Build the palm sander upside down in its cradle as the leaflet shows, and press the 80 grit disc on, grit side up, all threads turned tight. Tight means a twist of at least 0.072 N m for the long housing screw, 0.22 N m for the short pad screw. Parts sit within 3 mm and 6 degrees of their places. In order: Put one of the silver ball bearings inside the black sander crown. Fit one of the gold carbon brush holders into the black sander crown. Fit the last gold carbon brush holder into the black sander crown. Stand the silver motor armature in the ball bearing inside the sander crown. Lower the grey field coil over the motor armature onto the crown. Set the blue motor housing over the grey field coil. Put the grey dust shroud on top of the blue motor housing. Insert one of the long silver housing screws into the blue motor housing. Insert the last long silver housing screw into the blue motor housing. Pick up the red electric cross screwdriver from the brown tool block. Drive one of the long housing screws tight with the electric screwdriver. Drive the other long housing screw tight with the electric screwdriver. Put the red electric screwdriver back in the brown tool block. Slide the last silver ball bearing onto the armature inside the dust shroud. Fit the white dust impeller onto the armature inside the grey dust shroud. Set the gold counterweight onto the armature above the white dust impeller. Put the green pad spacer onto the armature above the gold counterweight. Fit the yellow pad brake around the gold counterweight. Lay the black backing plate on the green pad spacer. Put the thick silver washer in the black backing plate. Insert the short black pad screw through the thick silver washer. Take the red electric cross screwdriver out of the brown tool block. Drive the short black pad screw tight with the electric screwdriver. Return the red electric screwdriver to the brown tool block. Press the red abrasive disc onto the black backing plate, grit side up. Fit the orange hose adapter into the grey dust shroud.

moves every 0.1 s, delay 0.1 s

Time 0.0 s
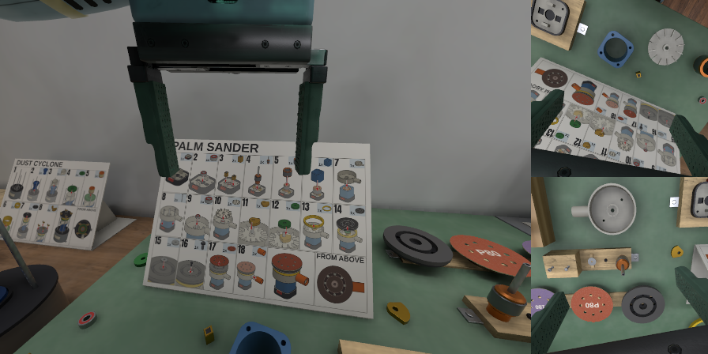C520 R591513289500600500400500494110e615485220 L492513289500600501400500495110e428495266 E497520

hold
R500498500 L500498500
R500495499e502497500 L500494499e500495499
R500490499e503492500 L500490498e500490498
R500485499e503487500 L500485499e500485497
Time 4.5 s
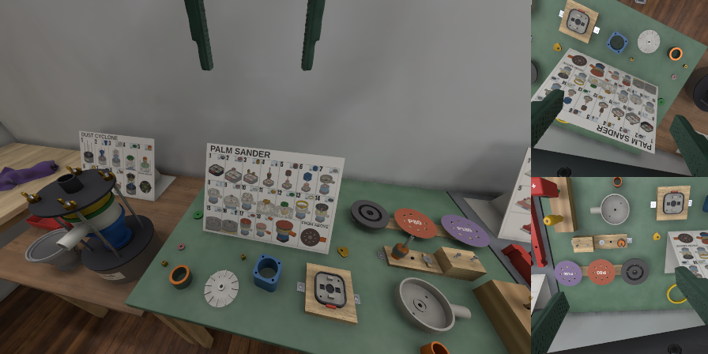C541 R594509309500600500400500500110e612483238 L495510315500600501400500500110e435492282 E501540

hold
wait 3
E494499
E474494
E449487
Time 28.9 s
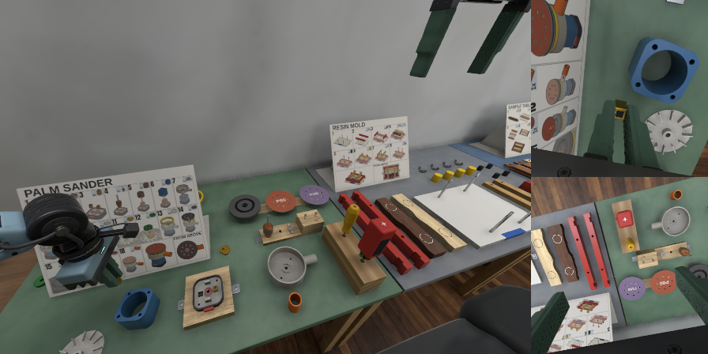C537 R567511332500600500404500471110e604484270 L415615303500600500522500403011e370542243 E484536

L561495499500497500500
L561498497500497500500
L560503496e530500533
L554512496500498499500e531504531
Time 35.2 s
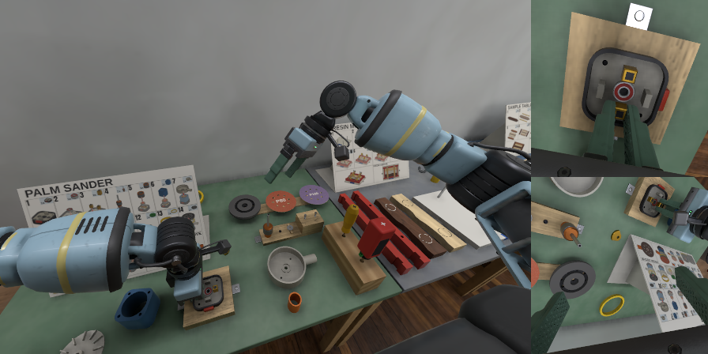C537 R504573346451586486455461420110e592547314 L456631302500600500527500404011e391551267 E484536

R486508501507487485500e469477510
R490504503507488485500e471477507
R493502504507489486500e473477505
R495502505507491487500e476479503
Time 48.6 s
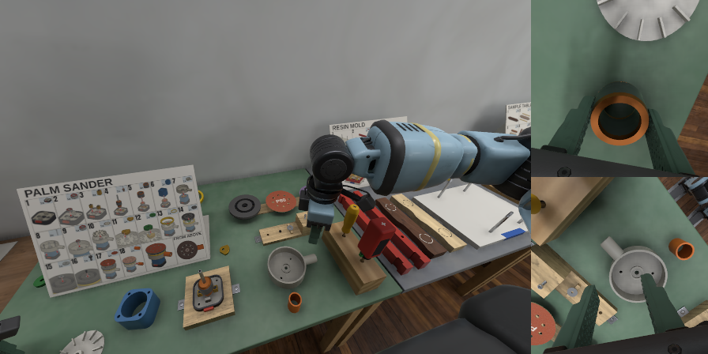C537 R527599324500600500477500403045e602537309 L368636264500600500528500404052e358550194 E484536

L530472513
L542470518
L549471521e500490531
L551473521e502489537
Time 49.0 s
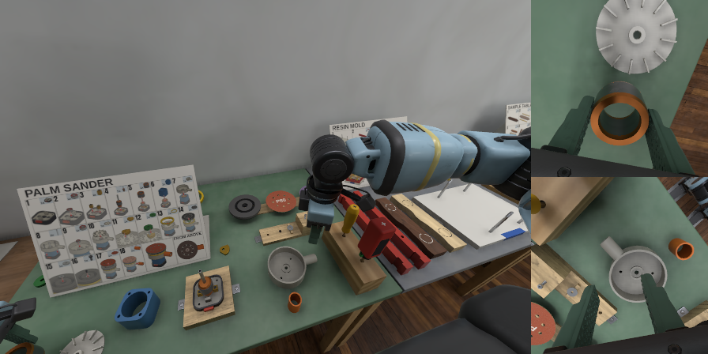C537 R527599324500600500477500403045e602537309 L383623270500600500528500404052e358547203 E484536

L551474521e505488542
L551474522e508486545
L552474522e513485549
L552474522e516484548
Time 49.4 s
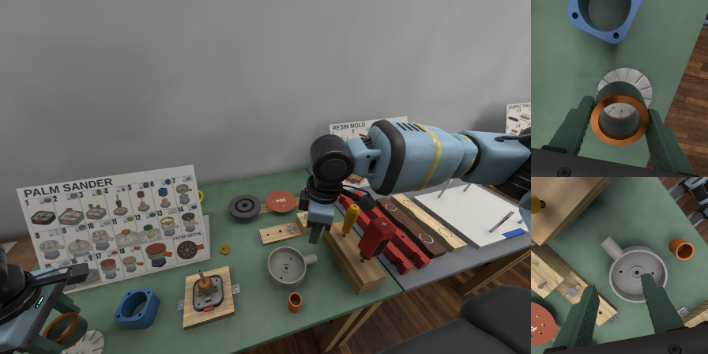C537 R527599324501600500477500403045e603537308 L406612280500600500528500404052e361541222 E484536

L552474522e520484548
L552473522e524483547
L552474521e529482546
L552474522501500500500
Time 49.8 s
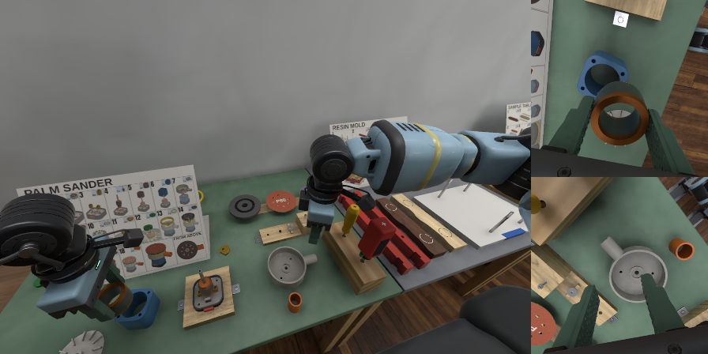C537 R527599324501600500477500403045e602537308 L428601289500600499528500404052e371533244 E484536

L553477522
L552482521
L545493519
L537505516e532499527
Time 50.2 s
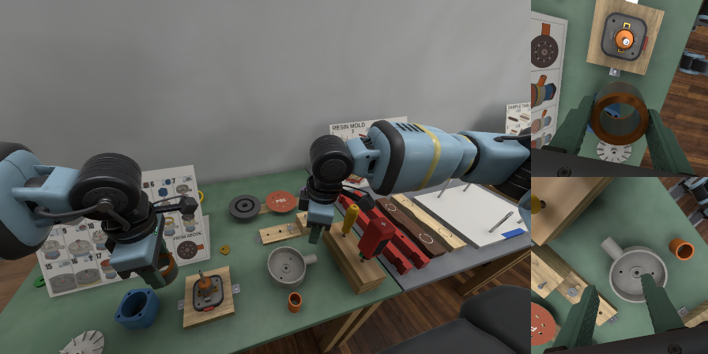C537 R527599324501600500477500403045e602537309 L451592299500600500528500404052e387529261 E484536

L524519510
L513530505
L504534502
L501533500
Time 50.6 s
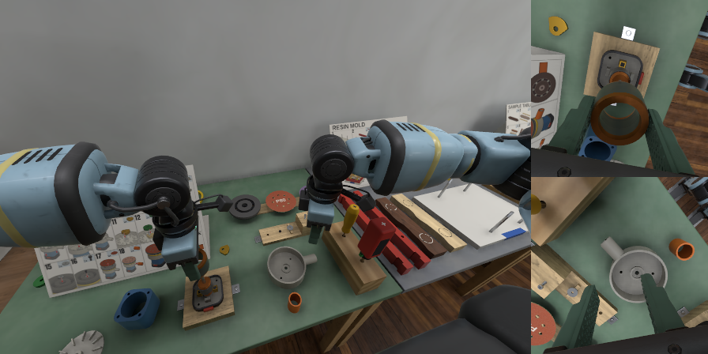C537 R527599324500600500477500403045e602537309 L460602303500600500528500404052e394535268 E484536

L499529499
L499525499
L500514500
L500504500
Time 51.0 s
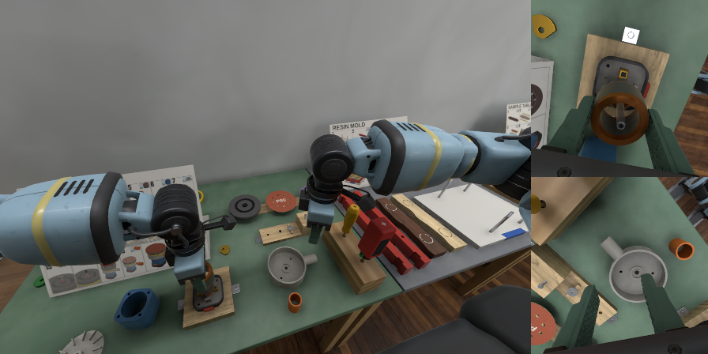C537 R527599324500600500477500403045e602537308 L460614303500600500528500404052e394541269 E484536

hold
hold
hold
L500501500
L500504500499500500500
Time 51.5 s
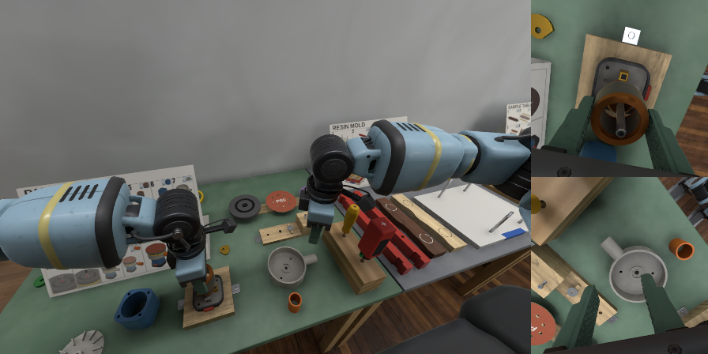C537 R527599324500600500477500403045e602537309 L460615303500600500528500404052e394541269 E484536

L500505499
L500505499
L500504500
L500505500
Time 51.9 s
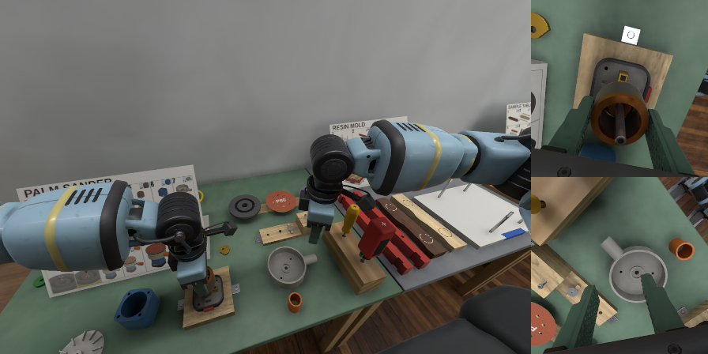C537 R527599324500600500477500403045e602537309 L460617303500600499528499404052e394542269 E484536

L500505500
L500505500
L500504500e502499501
L500504500
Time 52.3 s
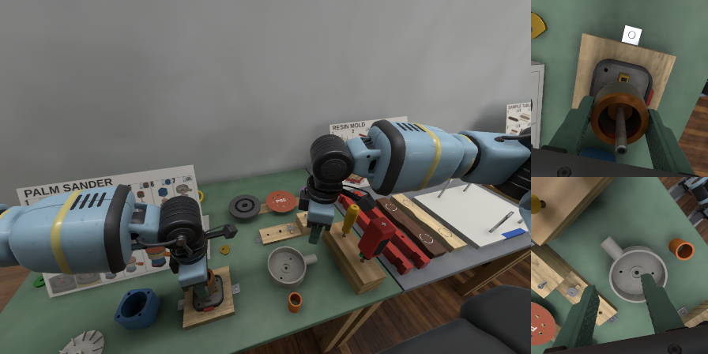C537 R527599324500600500477500403045e602537309 L460620303500600499528499404052e395543269 E484536

L500504500
L500505500
L500505500
L500505500
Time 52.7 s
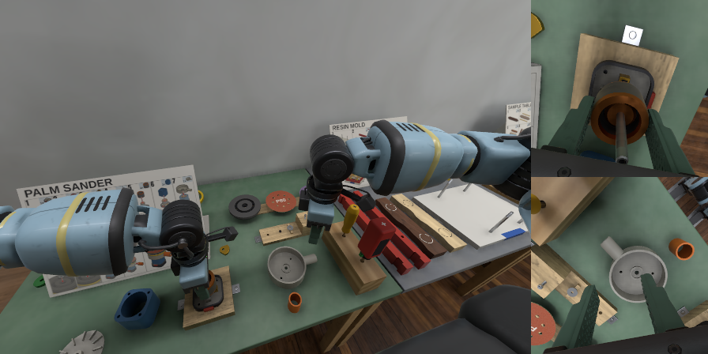C537 R527599324500600500477500403045e602537309 L460622303500600499528499404052e395544269 E484536

L500505500
L500504500
L500504500
L500504500
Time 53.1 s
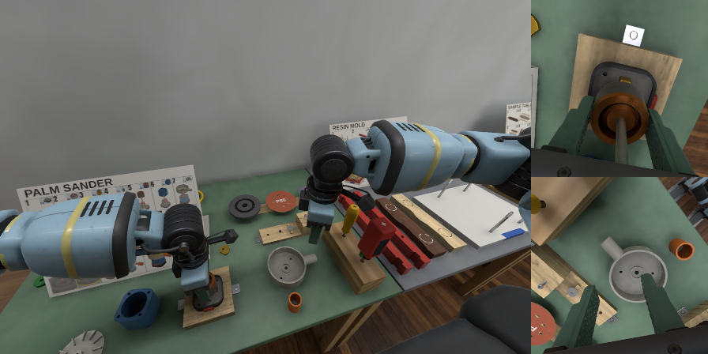C537 R527599324500600500477500403045e602537309 L460624303500600499528499404052e395546270 E484536

hold
L500502499
hold
hold
L500499500500500500500
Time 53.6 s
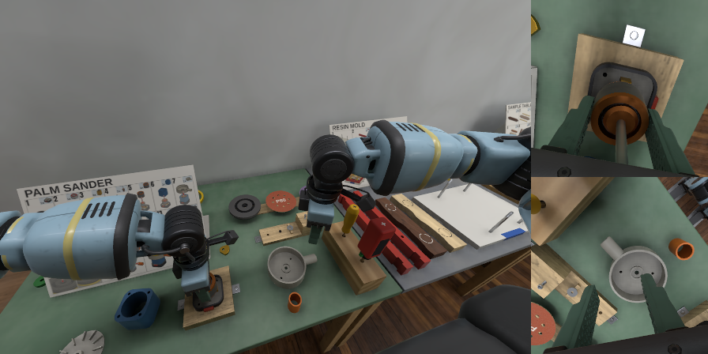C537 R527599324500600500477500403045e602537309 L460625303500600500528500404052e395546270 E484536

hold
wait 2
L500500500500500500510
L500500500500500500509
hold
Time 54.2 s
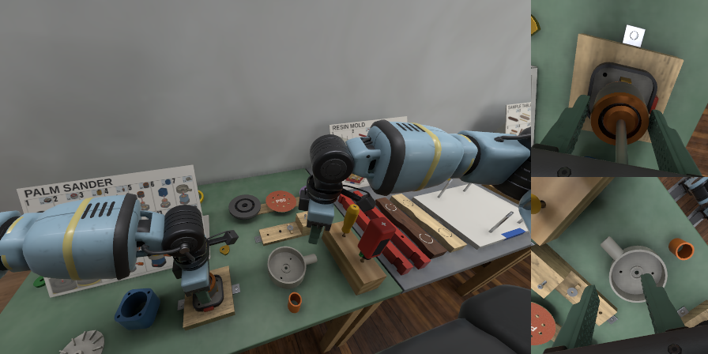C537 R527599324500600500477500403045e602537309 L460625303500600500528500404061e395546270 E484536

hold
L500496500
L500486500
L493478498499501500507
L476478494499503500500
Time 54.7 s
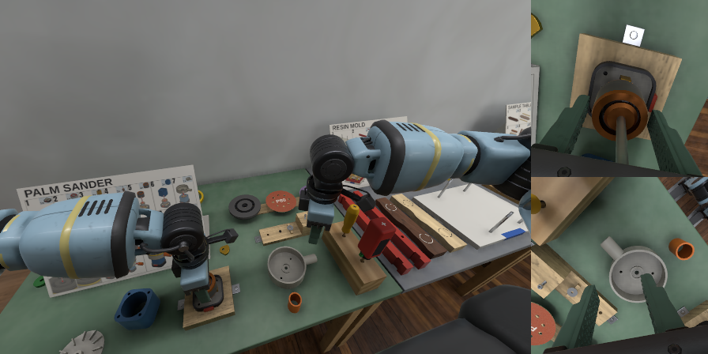C537 R527599324500600500477500403045e602537308 L460621303500600499528499404062e394543268 E484536

L458483490500505500513
L445489487500508500500
L439494486500509500504e458494457
L440498486500509500500e462496455
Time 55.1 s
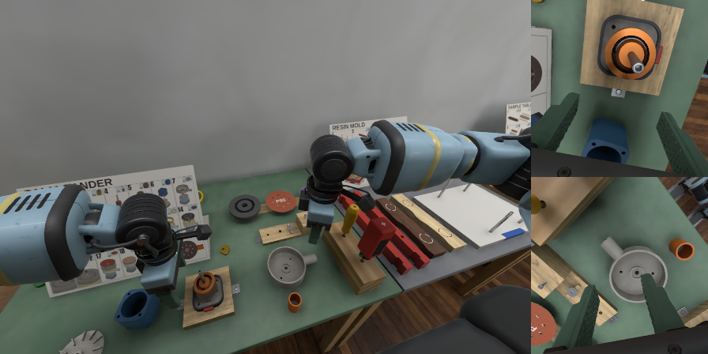C537 R527599324500600500477500403045e603537309 L440614298500600499519499402085e377540253 E484536

L447503487500508500500e470501459
L464513491500505500500
L481517496
L493511499
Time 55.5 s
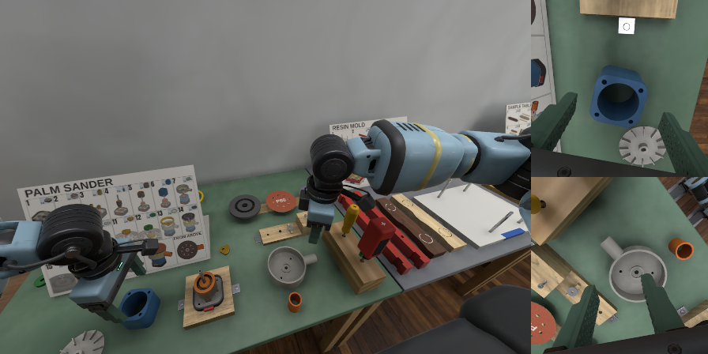C537 R527599324500600500477500403045e603537309 L421617293500600500509500400085e368542241 E484536

L499502500500500501500
hold
hold
L500509500
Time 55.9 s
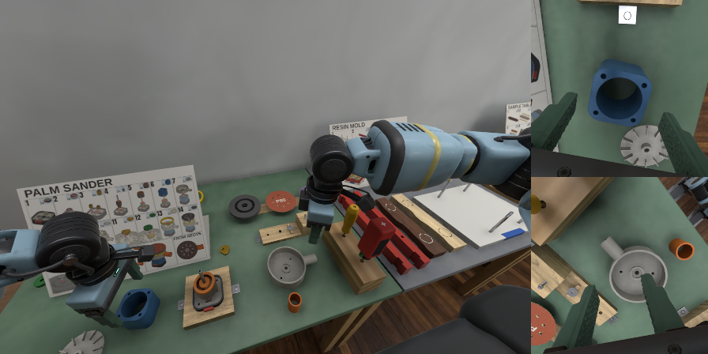C537 R527599324500600500477500403045e602537309 L420619293500600500509500400085e368542241 E484536

L500518501
L500524500
L500524500
L500521500
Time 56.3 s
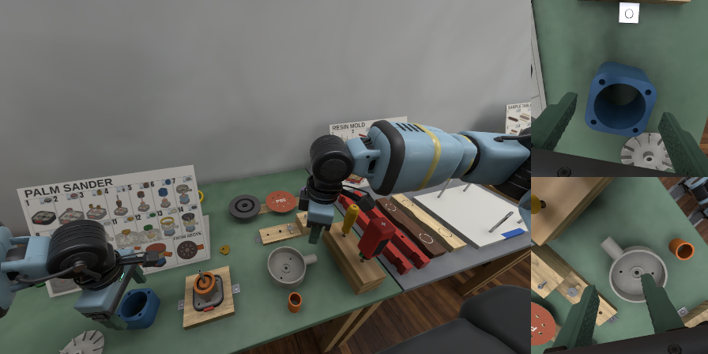C537 R527599324500600500477500403045e602537309 L420627293500600500509500400085e369547242 E484536

L500515500500500500469
L500508499
hold
L500500500
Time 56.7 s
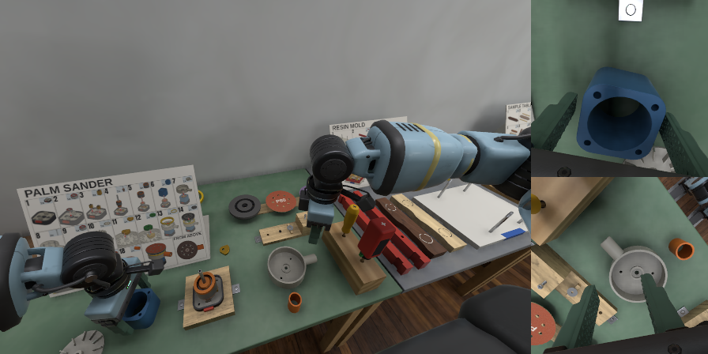C537 R527599324500600500477500403045e602537309 L420632293500600500509500400085e369549243 E484536

hold
hold
hold
hold
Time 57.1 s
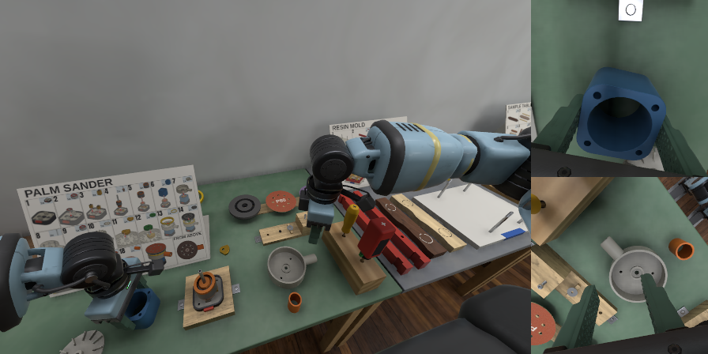C537 R527599324500600500477500403045e602537309 L420632293500600500509500400068e369549243 E484536

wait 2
L500485501
L501468501500499500500e498482496
L505453502500497500500e499475497
L510445503500496500500e501474499
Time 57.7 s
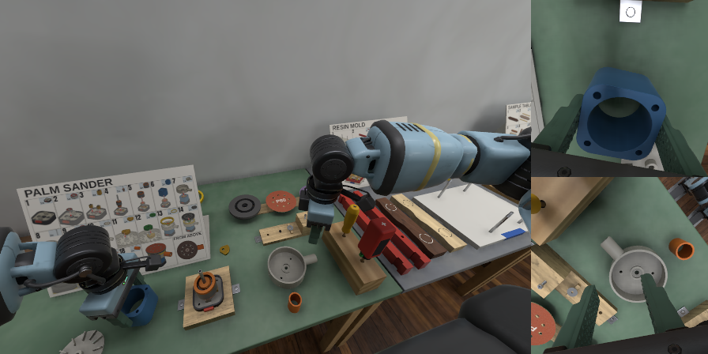C537 R527599324500600500477500403045e602537309 L420623293500600500510500401068e369543242 E484536

L519445504500495500500e506476506
L528449507500495500500e513476515
L539459509499495500500e522476525
L547465512500495500500e529478531
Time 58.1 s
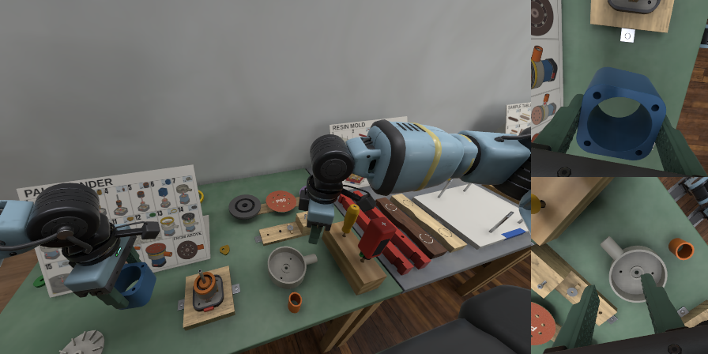C537 R527599324501600500477500403045e603537308 L430600295500600500518500402068e374532248 E484536

L551468513500495500500e533479532
L550473512500495500500e534484530
L544484511501496500500e533488526
L536501508500497499500
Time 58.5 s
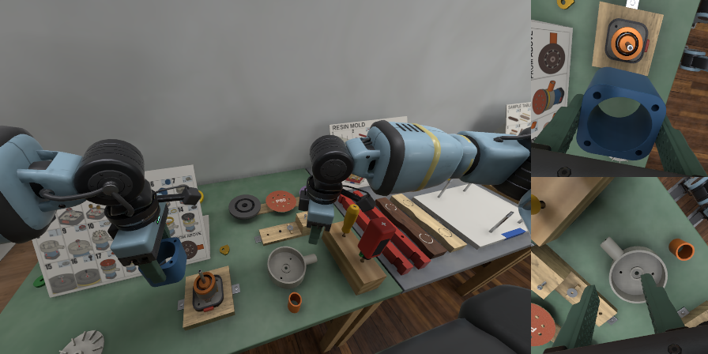C537 R527599324500600500477500403045e602537309 L452587301499600500525500403068e389525261 E484536

L522521504500498499500
L510533503
L503538501
R500500500 L501535500
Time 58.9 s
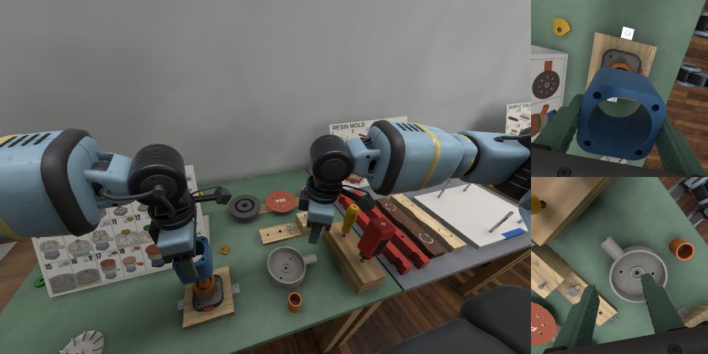C537 R527599324500600500477500403045e602537309 L460598303500600500527500404068e394531267 E484536

L500531499
L500526499e501512503
L500515500e502504502
hold
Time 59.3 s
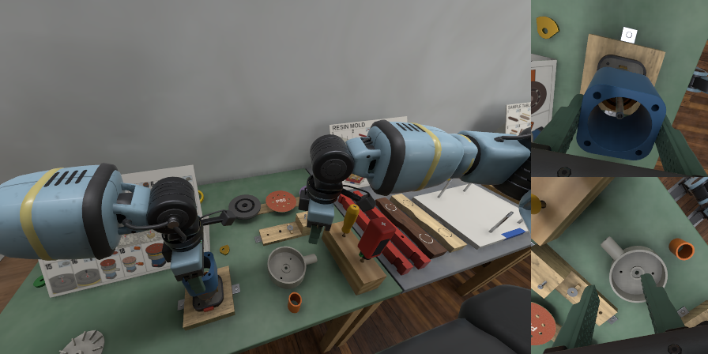C537 R527599324500600500477500403045e602537308 L460610303500600500527500404068e394536268 E484536

hold
hold
L500500500
L499502500499499500500
L499504500499498500500
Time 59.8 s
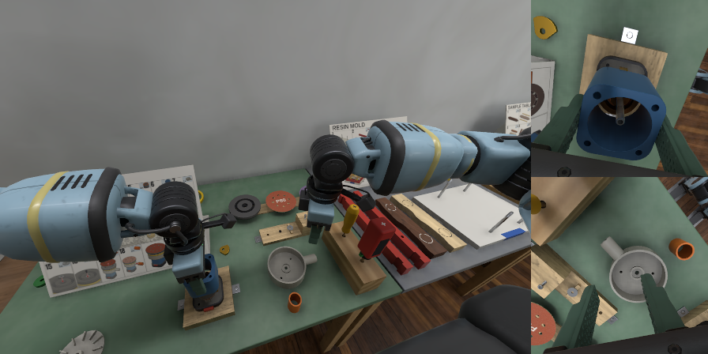C537 R527599324500600500477500403045e602537309 L460611303500600500527500404068e394536268 E484536

L500505499
L500505499
L500505500
L500506500
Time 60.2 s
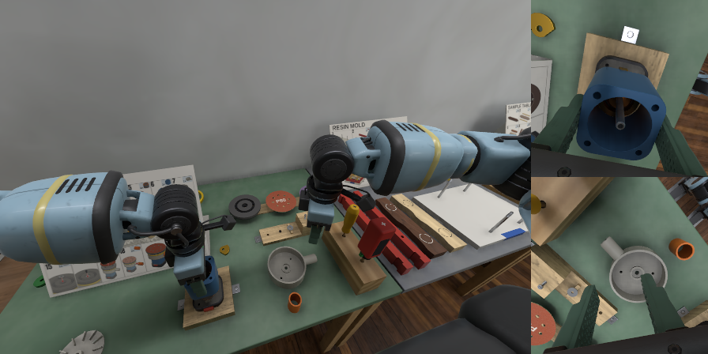C537 R527599324500600500477500403045e602537309 L460613303500600499529499404068e394537269 E484536

L500506500
L500505500
L500504500
L500505500
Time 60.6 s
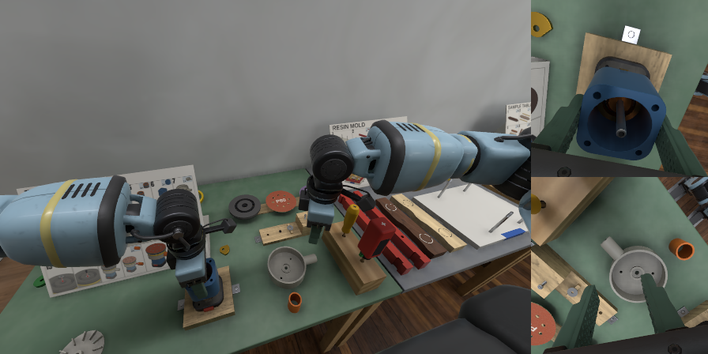C537 R527599324500600500477500403045e602537309 L460616303500600499529499404068e395539269 E484536

L500505500
L500505500
L500505500
L501505500
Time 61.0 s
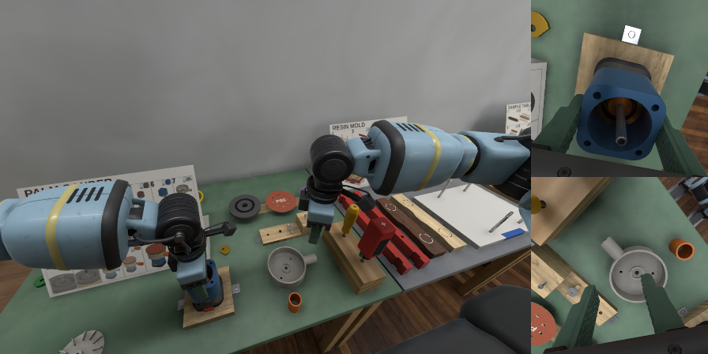C537 R527599324500600500477500403045e602537309 L460618303500600499529499404068e395540269 E484536

L500505500
L500505500
L500505500
L500505500
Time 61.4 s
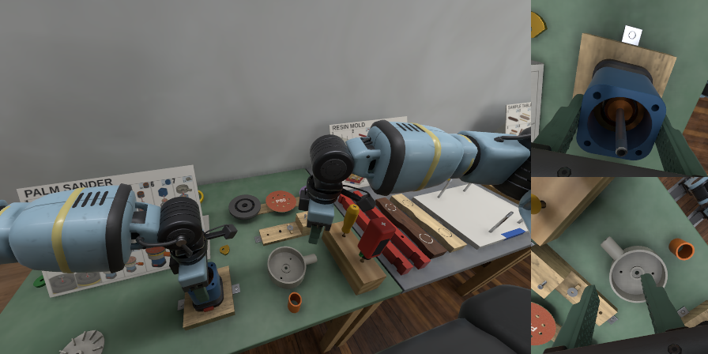C537 R527599324500600500477500403045e602537309 L460620303500600499529499404068e395542270 E484536

L500505500
L500505500
hold
hold
